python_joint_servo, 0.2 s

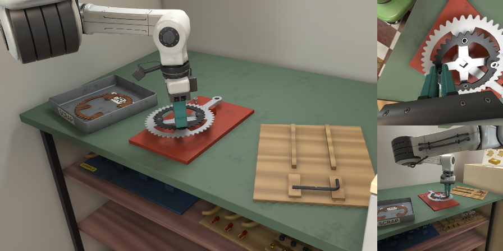R joints -80 81 104 123 -75 -84 -16, 640 104 76, 0 0 -100, 47 88 -1, 11. Torso joints 523. Base. Camera 131 -680 575, 49 72 -48, 80 -60 -9
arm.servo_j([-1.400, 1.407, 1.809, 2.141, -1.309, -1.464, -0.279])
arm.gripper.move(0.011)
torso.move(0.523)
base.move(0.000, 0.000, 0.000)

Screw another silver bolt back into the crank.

arm.servo_j([-1.396, 1.417, 1.820, 2.141, -1.306, -1.450, -0.239])
arm.gripper.move(0.026)
torso.move(0.524)
